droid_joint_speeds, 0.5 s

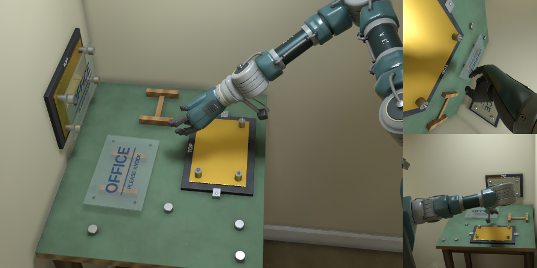R joints 50 105 -82 112 27 -18 -4, 425 -540 962, 40 -68 -62, 72 65 -24, 0, tips 18 49 121, 21 93 126, 5 32 75, -12 90 121, -20 37 55. Torso joints 749. Base. Camera 597 399 1919, -15 -67 -73, -98 21 1

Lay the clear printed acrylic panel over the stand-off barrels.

[-0.45, -0.16, 0.48, 0.16, -0.28, -0.47, -1.41, 0.99, 0.000, 0.000, 0.000, 0.000, 0.000, 0.000, 0.001, 0.012, -0.012, 0.000, 0.005, 0.000, 0.000, 0.000, 0.000, 0.000, 0.000, 0.000, 0.000]
